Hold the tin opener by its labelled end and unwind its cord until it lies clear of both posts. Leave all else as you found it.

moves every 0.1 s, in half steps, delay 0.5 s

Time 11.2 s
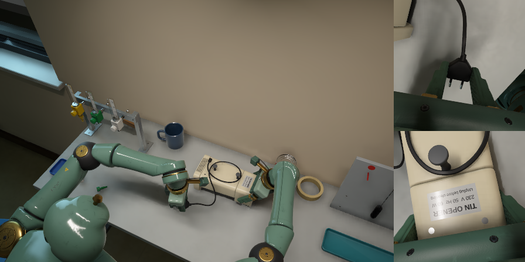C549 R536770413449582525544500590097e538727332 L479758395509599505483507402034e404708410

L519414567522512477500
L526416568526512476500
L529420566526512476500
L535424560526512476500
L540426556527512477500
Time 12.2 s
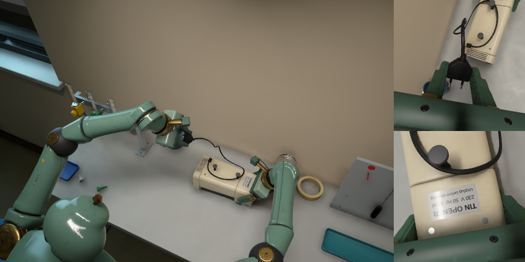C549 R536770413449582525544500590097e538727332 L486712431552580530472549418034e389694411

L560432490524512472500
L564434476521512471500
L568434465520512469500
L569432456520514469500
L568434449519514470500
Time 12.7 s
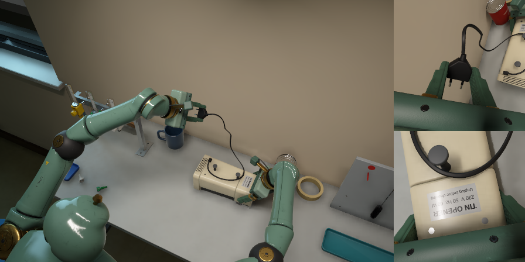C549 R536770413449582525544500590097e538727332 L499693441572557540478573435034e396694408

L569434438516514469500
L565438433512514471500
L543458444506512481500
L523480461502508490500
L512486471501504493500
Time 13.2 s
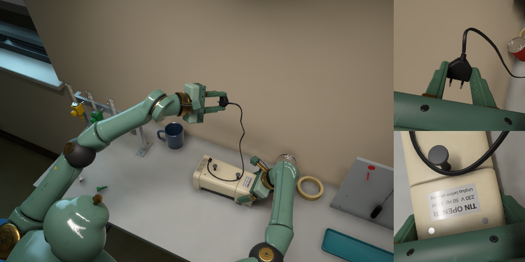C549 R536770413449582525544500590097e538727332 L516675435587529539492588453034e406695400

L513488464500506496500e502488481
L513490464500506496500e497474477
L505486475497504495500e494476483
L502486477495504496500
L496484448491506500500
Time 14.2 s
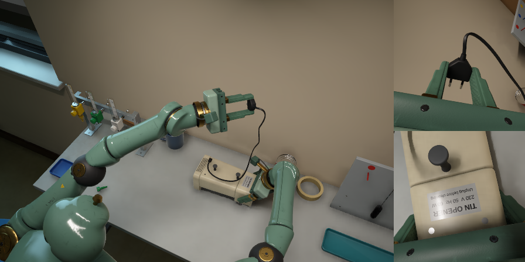C549 R536770413449582525544500590097e538726332 L532659414596504527508591460034e417690382

L478500475491502509500
L491498491
hold
hold
L474506489497500508500
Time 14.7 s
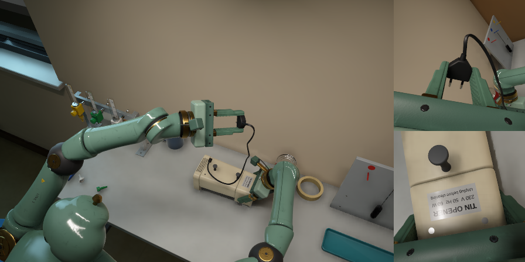C549 R536770413449582525544500590097e538727332 L522656393596519519496582443034e404677383

L446512478494502519500
L419516469493502526500
L407522462491500531500
R497498499 L398524458491500536500e445482515
L394526460491502536500e455496525
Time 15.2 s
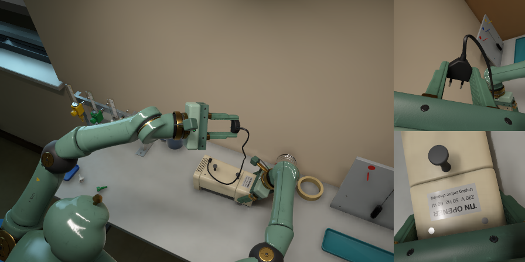C549 R536770413449582525544500590097e538727332 L519656390596523517492579440034e402675383

L393534471491500536500e459502530
L393538480491498536500e462506531
L395544493493498535500e463510533
L396550504495496534500e455510530
L400554515496494531500
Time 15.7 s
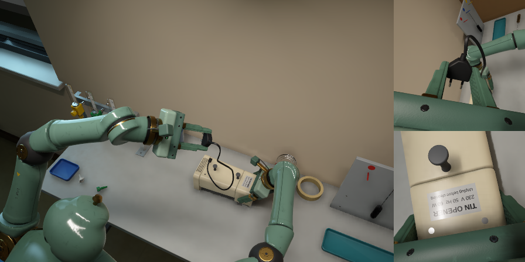C549 R536770413449582525544500590097e538726332 L498661382587546515473571435034e386668386

L404558522498494530500e448512529
L408562531497494529500e451522536
L412564538498494526500e449524533
L415566541499492525500
L418566542501492524500
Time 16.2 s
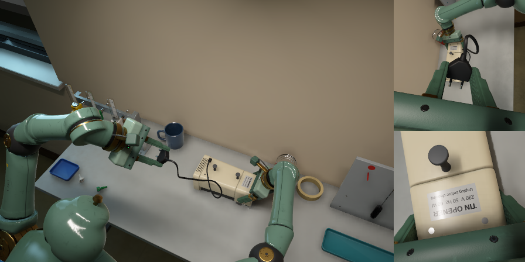C549 R536770413449582525544500590097e538727332 L469672378569571513455556431034e374670396

L423568542498494523500
L427576542497494524500
L436582542498494523500
L444586540498494521500
L456590536495494521500
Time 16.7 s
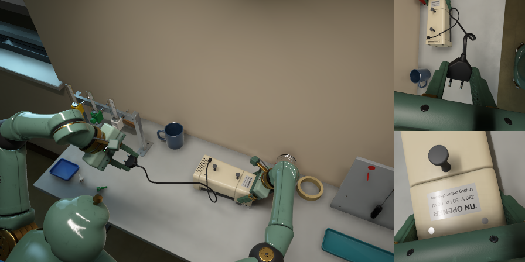C549 R536770413449582525544500590097e538727332 L445690388549586515448543427034e358676404

L466594535494496519500
L477598534493496517500
L485600532492496515500
L494600528491498514500
L500600527491498514500
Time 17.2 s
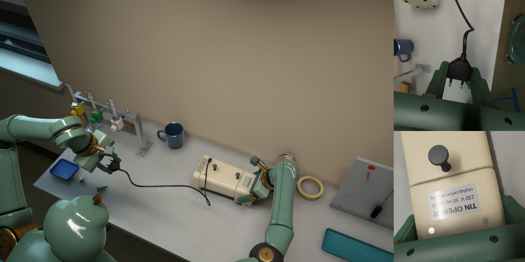C549 R536770413449582525544500590097e538727332 L427711400530594516444531423034e345685411

L502600526491496514500
L502600526490496512500
L503598523492498511500
L502592521494498510500
L502578517495498507500
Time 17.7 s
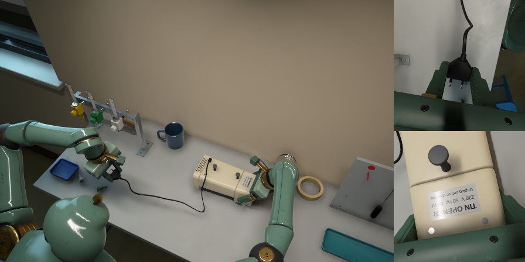C549 R536770413449582525544500590097e538727332 L422736409515598511443518420034e344697418

L500564509497500504500
L499550503
L499540498500500500500
L499522498
hold
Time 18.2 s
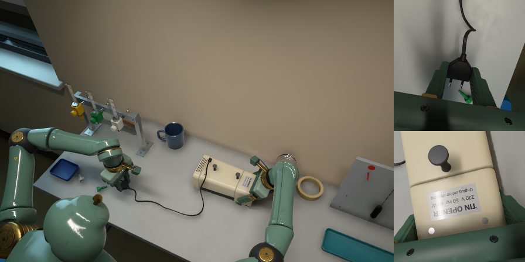C549 R536770413449582525544500590097e538727332 L423764416503600502444503417034e350709425

hold
hold
hold
R500498500500500500513 L500498500500500500531
hold
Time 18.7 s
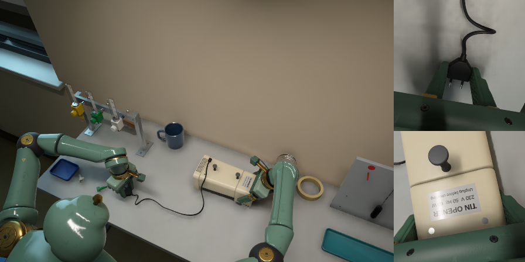C549 R536770413449582525544500590097e538727332 L423779418500600500445500417034e351716427

hold
hold
R501496497 L499496498
R510478493 L499476498
R520454487 L499452498
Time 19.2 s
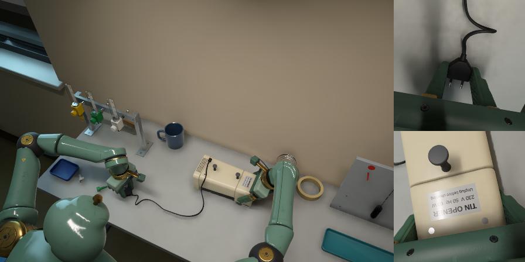C549 R536770414449582525544500590099e538727332 L423779418500600500445500417046e351716427

R529432483 L500428500
R535422480 L500412500
R528420472 L500408500
R518424464 L500416500
R509438464501500497500 L499434498
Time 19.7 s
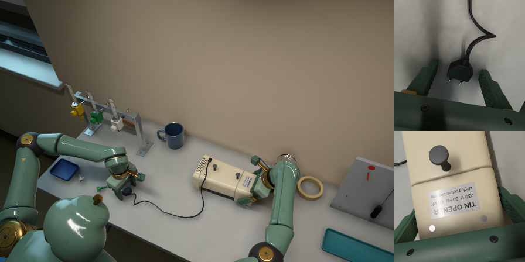C549 R536770413449582525544500590110e538726332 L423779418500600500445500417065e351715426

R501458470 L499456498
R497476481 L500478500
hold
hold
hold
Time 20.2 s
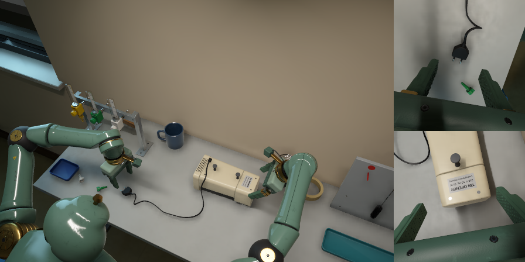C549 R544750408449582525544500590110e538722332 L423757418501600500445500417065e350704423

L499498498
hold
hold
R499498498
hold
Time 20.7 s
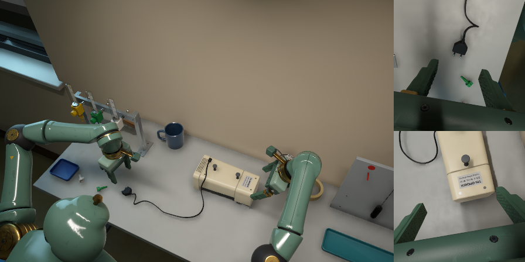C549 R544743402449582526544499590110e539721329 L423749418500600500444500417065e351700421

hold
R499498498
hold
hold
hold
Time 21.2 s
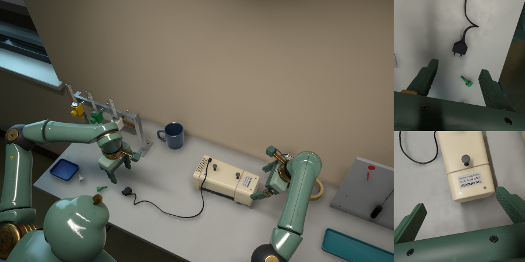C549 R544743402449582525544500590110e539721329 L423749418500600500444500417065e351700421

hold
hold
hold
hold
hold
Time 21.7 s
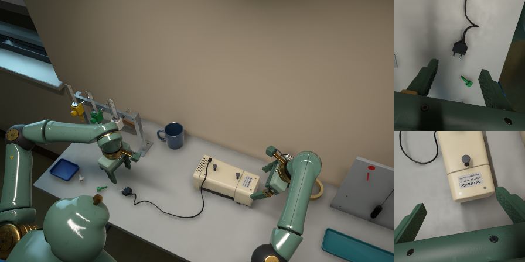C549 R544743402449582525544500590110e539721329 L423749418500600500444500417065e351700421

done
